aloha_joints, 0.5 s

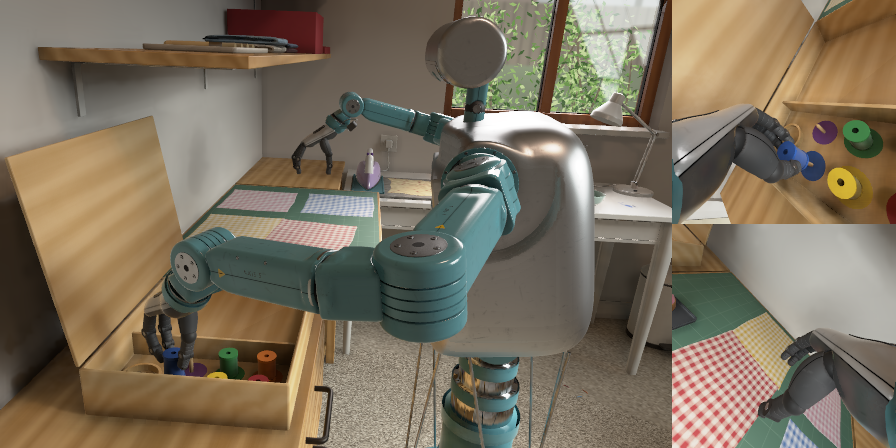R joints 72 82 -48 103 85 -67 7, 513 -437 193, 0 0 -100, 97 22 0, 73, tips 15 3 125, 21 91 125, 4 91 125. L joints 76 80 -73 101 87 -47 -4, 521 406 83, 0 0 -100, -91 41 0, 23, tips 16 -27 124, 24 -65 126, 6 -65 125. Torso joints 239. Base. Camera 162 1010 532, 18 -93 -32, -98 -20 4
[1.329, 1.394, -1.274, 1.762, 1.517, -0.816, -0.078, 0.24, 0.016, -0.027, 0.124, 0.024, -0.065, 0.126, 0.006, -0.065, 0.125, 1.248, 1.436, -0.839, 1.797, 1.485, -1.164, 0.115, 0.76, 0.015, 0.003, 0.125, 0.021, 0.091, 0.125, 0.004, 0.091, 0.125, 0.239, 0.000, 0.000, 0.000]

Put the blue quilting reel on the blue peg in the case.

[1.287, 1.383, -1.291, 1.748, 1.500, -0.760, -0.081, 0.08, 0.017, -0.042, 0.120, 0.022, -0.054, 0.123, 0.006, -0.060, 0.123, 1.248, 1.436, -0.839, 1.797, 1.485, -1.164, 0.115, 0.76, 0.015, 0.004, 0.125, 0.021, 0.091, 0.125, 0.004, 0.091, 0.125, 0.239, 0.000, 0.000, 0.000]
